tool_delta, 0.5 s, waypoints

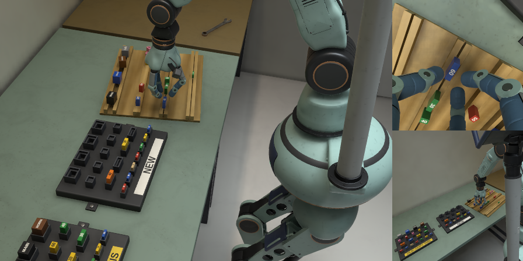R -41 792 1080, 0 100 -1, -100 0 7, 19, tips 0 -26 146, 11 6 146, -12 7 147. Base. Camera 864, 4 65 76, 100 -7 0

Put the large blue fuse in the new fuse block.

R499499526500500500501t500500499i501500500m500500500 B500500500
